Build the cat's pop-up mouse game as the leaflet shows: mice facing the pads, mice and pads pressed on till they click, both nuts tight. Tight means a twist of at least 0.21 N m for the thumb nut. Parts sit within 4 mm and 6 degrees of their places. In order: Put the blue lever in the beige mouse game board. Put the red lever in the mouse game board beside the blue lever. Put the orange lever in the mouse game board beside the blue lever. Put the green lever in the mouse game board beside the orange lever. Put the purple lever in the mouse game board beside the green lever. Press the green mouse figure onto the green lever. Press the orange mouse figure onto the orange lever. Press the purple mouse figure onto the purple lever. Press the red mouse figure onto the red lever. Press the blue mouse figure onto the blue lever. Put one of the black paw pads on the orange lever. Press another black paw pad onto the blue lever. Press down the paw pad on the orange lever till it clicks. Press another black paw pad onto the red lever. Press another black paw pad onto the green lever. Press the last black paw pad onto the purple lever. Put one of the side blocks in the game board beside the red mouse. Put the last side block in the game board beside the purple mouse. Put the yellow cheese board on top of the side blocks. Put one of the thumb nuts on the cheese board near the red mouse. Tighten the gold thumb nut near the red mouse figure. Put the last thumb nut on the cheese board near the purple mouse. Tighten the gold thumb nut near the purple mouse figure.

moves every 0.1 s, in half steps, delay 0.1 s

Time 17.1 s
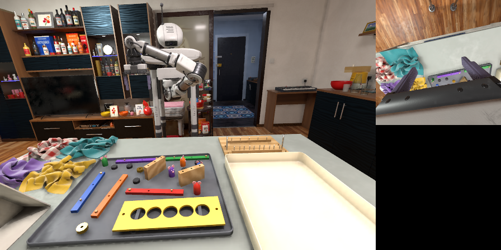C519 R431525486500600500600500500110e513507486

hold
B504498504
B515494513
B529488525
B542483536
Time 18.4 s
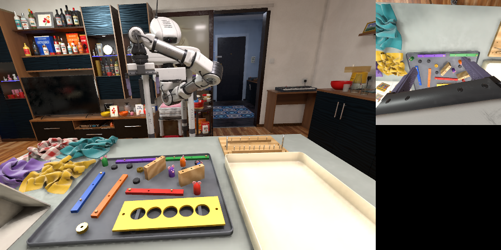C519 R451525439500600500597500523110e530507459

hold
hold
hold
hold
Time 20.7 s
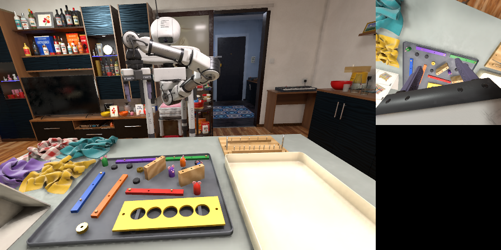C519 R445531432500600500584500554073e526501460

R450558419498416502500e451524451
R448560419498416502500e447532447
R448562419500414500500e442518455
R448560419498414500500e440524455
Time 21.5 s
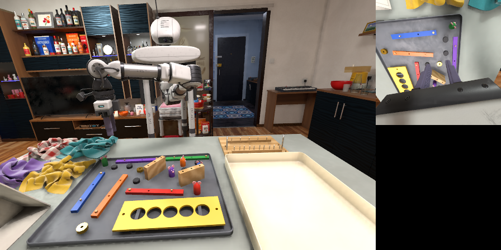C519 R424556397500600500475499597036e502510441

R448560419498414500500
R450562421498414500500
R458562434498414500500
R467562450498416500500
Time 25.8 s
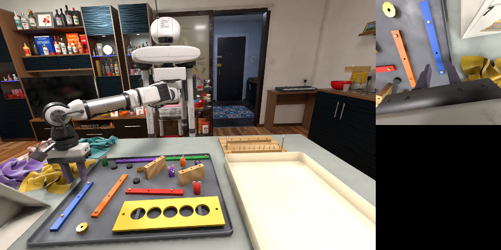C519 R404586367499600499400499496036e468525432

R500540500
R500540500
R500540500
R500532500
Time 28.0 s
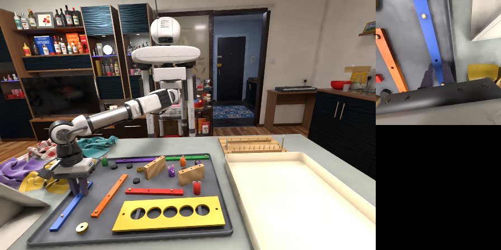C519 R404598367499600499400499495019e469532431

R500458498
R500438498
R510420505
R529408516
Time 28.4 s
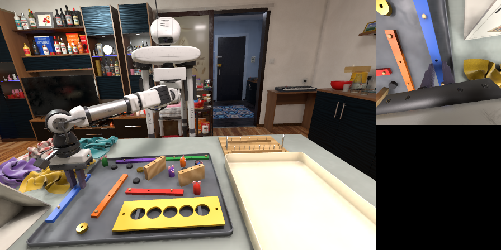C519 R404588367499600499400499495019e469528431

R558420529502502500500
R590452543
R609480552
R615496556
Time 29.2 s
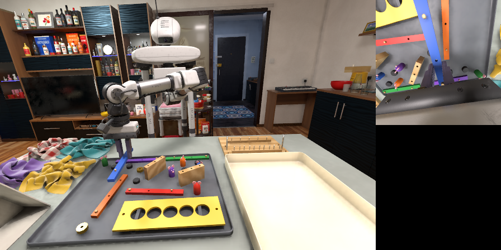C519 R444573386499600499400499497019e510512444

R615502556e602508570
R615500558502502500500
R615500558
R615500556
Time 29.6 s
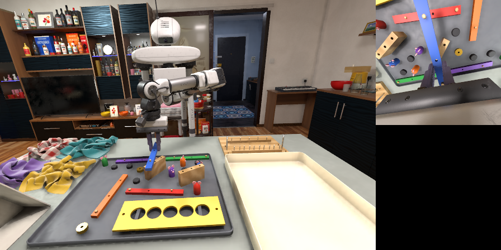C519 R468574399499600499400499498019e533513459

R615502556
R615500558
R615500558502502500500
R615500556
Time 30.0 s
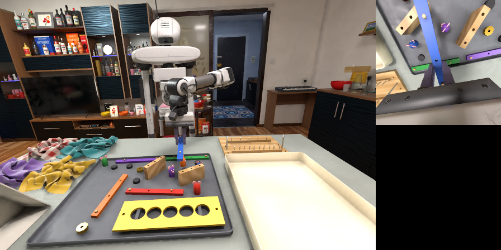C519 R493574411499600499400499498019e549513480

R615502556
R613500556e534516602
R613500556500502498500e528520602
R615500556
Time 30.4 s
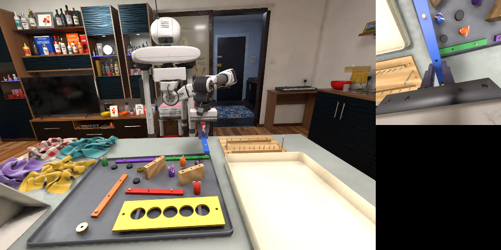C519 R518574424499600500400499499019e558516502

R615500556
R615500556
R613500556500502500500e498502580
R613500556e494498574
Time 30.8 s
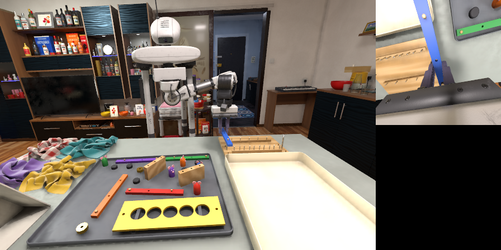C519 R543574436500600500400500500019e561520523

R615500556
R615502556
R613504556
R613506556
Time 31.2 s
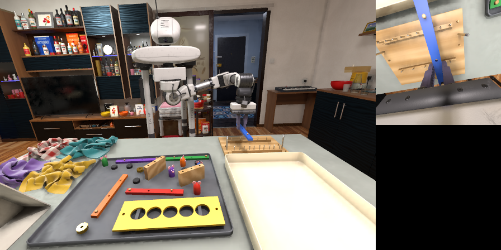C519 R568574449499600499400499501019e559521538

R601516550502502498500
R578532538
R551542525
R523544511
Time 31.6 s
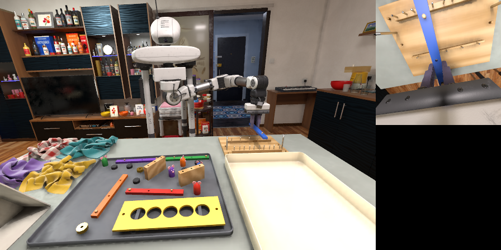C519 R587579459500600500400500502019e559524544

R506538502
R500524498
R500512498
R500504500
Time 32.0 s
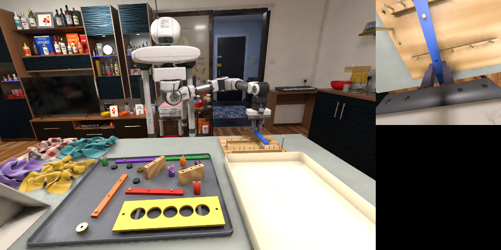C519 R589585459500600500400500502019e559528545

hold
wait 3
R502504496
R504506492498500500500
R504508494
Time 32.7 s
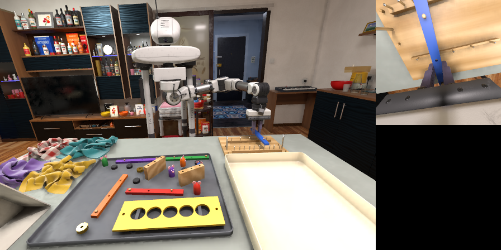C519 R589586459500600500400500501019e559529544

R502508498
R500510500
R500512500
R500516500
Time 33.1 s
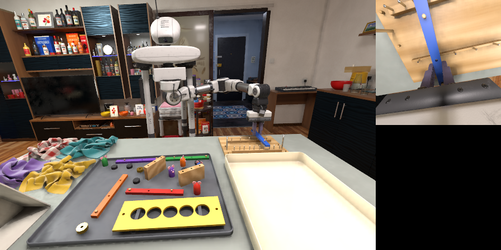C519 R590588458500600500400500502019e560530544

R500518500
R500518500
R500516500
hold
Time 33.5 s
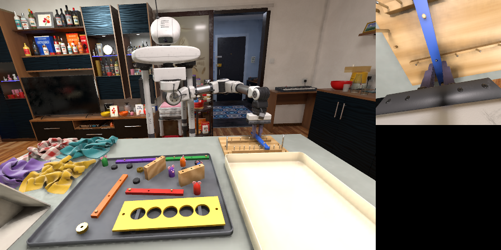C519 R590592458500600500400500501019e560532544

hold
R500504500502500500514
R498504500502500500512
hold
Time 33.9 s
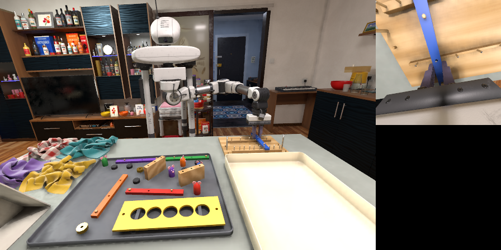C519 R590592458500600499400500501019e560532544

hold
hold
hold
hold
R502482500
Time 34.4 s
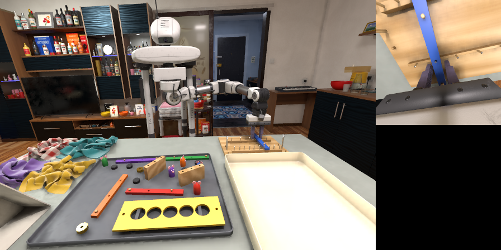C519 R590593458500600500400500501031e560532544

R500462500
R496440498
R488428491500498500505
R462432470500494500500
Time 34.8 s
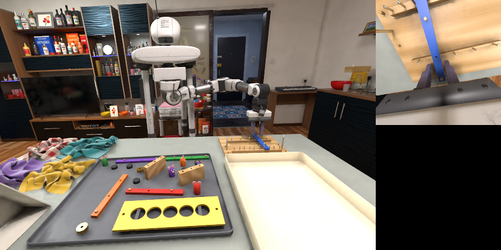C519 R589585458500600500400500501031e560528544

R431450446500490500500
R412474433500482500500
R408490431500476500500
R406498431500472502500
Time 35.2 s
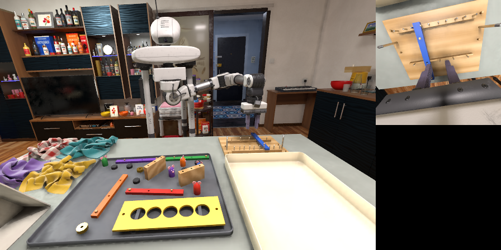C519 R576574448501600500400501493036e560521537

R406500429500468502500
R406502429500466500500
R406500429500468500500
R406500431498468500500
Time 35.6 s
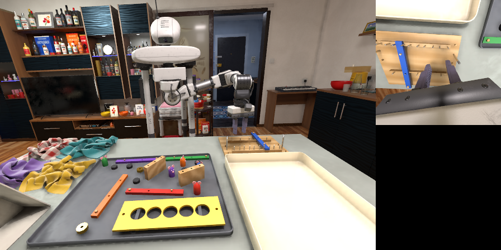C519 R556574433500600500404500471036e560517523

R406500429498468502500
R406500429500468502500
R406500429500466500500
R406500431500466500500
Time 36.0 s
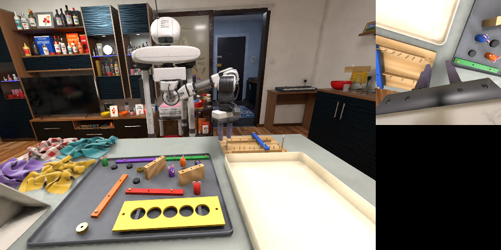C519 R536574417500600500414500449036e558514505

R406500431500468500500e469496410
R406500429498468500500
R406502429498468500500
R406500429500468500500
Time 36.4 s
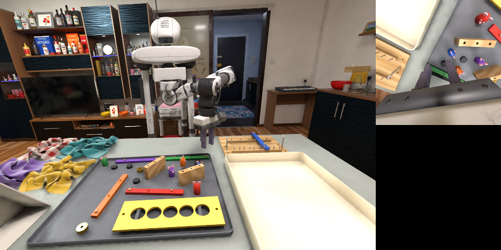C519 R515574402500600500429500429036e551512485

R406500429500466500500
R406500429498466500500
R406500431498468500500
R406500431500468500500
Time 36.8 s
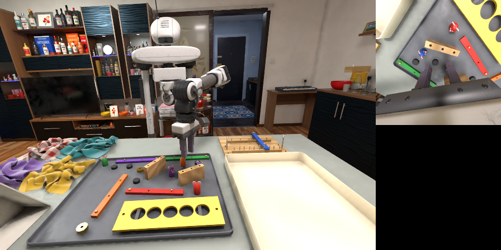C519 R495574386500600500449500414036e538511466

R410504431500468500500
R419514437498468500500
R433524450498468500500
R456534467498472500500
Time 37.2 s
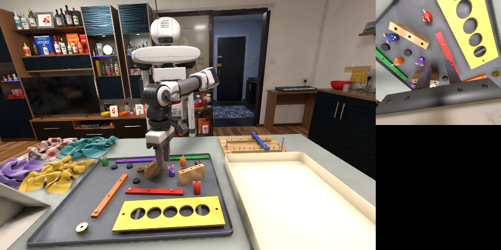C519 R475575372500600500471500404036e521513450

R475536481498476500500
R490528491498482500500
R496518498500488502500
R500510500500494500500
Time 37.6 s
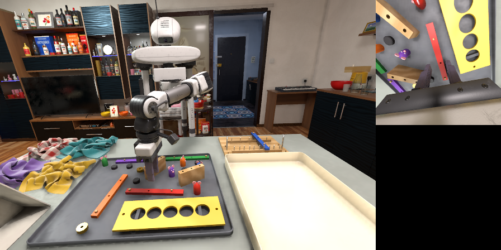C519 R468582367500600499489499401036e515517444

hold
R500500500
hold
hold
R500516498
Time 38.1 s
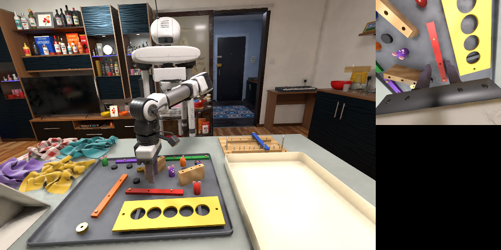C519 R468583367500600499492499400036e515517444

R502532496
R502540498
R500540500
R500542500500500498500
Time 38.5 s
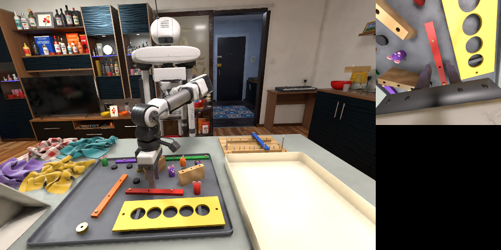C519 R469589366500600499492499400036e515520443

R500540500
R498532500
R500522500
R500510500
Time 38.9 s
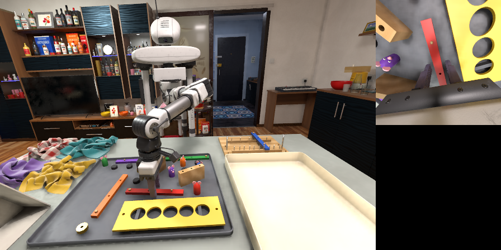C519 R469597366501600500492500400036e515524442

hold
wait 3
R500500500500500500464
hold
hold
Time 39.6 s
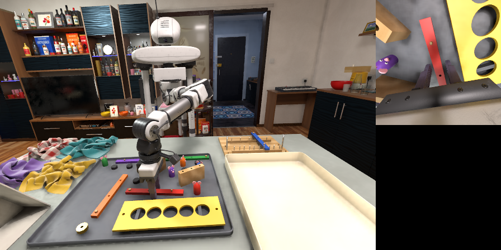C519 R469598366501600499492499400036e515524442

hold
hold
hold
R500494500
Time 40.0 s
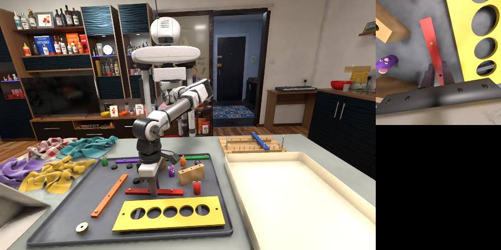C519 R469598366501600499492499400019e515524442

R500480500
R500458500
R500438500
R510420505500502500500
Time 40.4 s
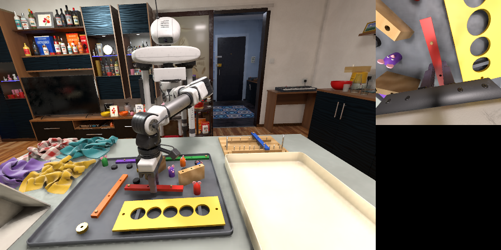C519 R469592366501600499492499400019e515522443

R525408513500508500500
R550420531500516500500
R579452548500524500500
R597480559502530502500
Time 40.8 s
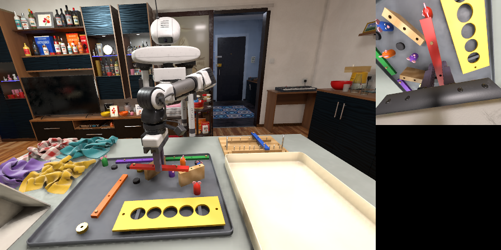C519 R476575371501600499484499401019e519513448

R603494562502532502500e586510569
R603500562502534500500e586530571
R603500562502536500500e576524574
R603500564502536500500
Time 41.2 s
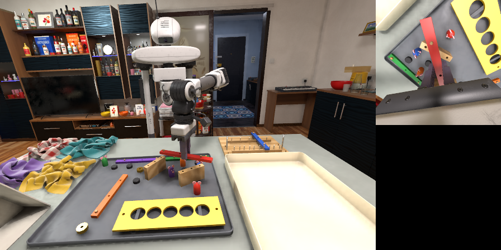C519 R498574384500600499460499408019e538514464

R601500564500536500500
R601500562500534500500
R601500562502534500500
R603500564502536500500
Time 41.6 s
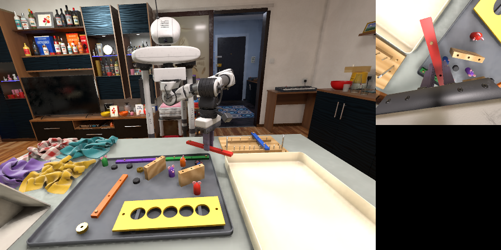C519 R520574398500600499437499422019e550515482

R603500562500536500500
R603500562500536500500
R603502562500536500500
R601500562500536500500
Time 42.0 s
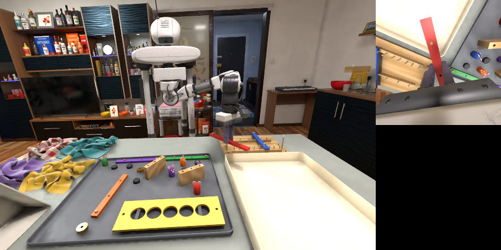C519 R543574412500600499419499442019e558518499

R601500564500536498500
R603500564502534498500
R603500562502534500500e505504558
R603500562500536500500
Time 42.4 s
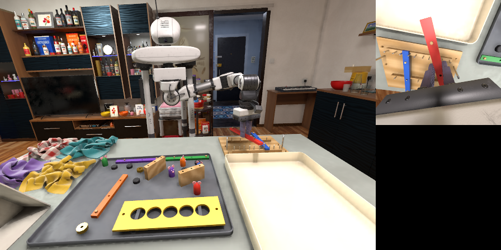C519 R565574425500600499406500465019e561521515

R603500562500536500500
R601502562500534500500
R601506562500530498500
R591518557500524498500
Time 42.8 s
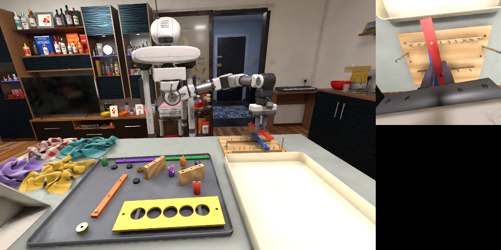C519 R587574439500600499400499490019e561523525

R574532546500516500500
R548542529500510500500
R523544513
R508536504
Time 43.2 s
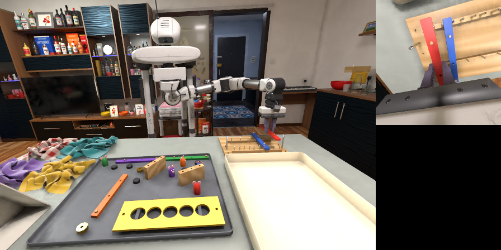C519 R601581448500600499400500501019e562527530

R502524500
R500512500
hold
hold
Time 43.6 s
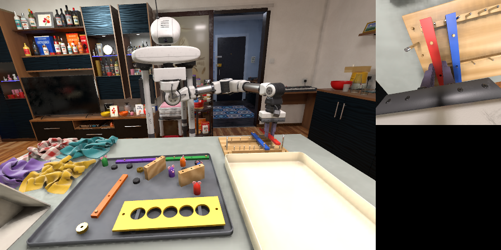C519 R601586448500600499400500501019e562530530

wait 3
R498506498
R498512496
R498514498500502500500
R500514500
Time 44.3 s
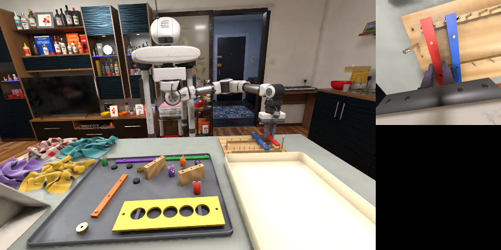C519 R601587447500600499400500501019e562531530

R500516500
R498518500
R498518500
R498516500
